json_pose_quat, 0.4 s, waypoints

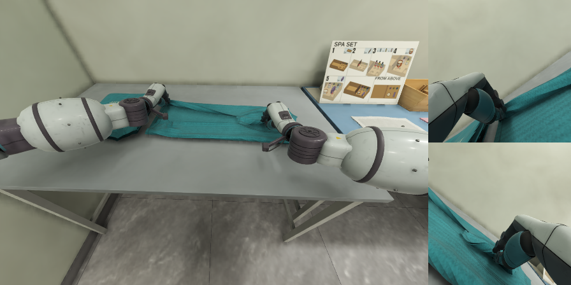R 773 -207 841, 66 0 -75, 75 10 66, 0, tips 21 48 154, 32 63 155, 6 60 154. L 914 277 842, 66 1 -75, -75 6 -66, 0, tips 20 -50 154, 31 -60 154, 6 -65 155. Base. Head 2 46. Camera 261 3 1222, 70 3 -72, 4 -100 0
{"right": {"position": [0.773, -0.207, 0.841], "rotation": [0.263, 0.627, 0.693, 0.237], "gripper": 0.000, "thumb": [0.021, 0.048, 0.154], "index": [0.032, 0.063, 0.155], "middle": [0.006, 0.060, 0.154]}, "left": {"position": [0.914, 0.277, 0.842], "rotation": [0.262, -0.643, 0.678, -0.240], "gripper": 0.000, "thumb": [0.020, -0.050, 0.154], "index": [0.031, -0.060, 0.154], "middle": [0.006, -0.065, 0.155]}, "base": [0.000, 0.000, 0.000], "head": [0.039, 0.800]}

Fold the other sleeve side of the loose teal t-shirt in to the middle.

{"right": {"position": [0.774, -0.207, 0.840], "thumb": [0.023, 0.069, 0.145], "index": [0.029, 0.047, 0.148], "middle": [0.006, 0.055, 0.151]}, "left": {"position": [0.915, 0.278, 0.841], "thumb": [0.023, -0.073, 0.146], "index": [0.029, -0.047, 0.149], "middle": [0.007, -0.057, 0.152]}}
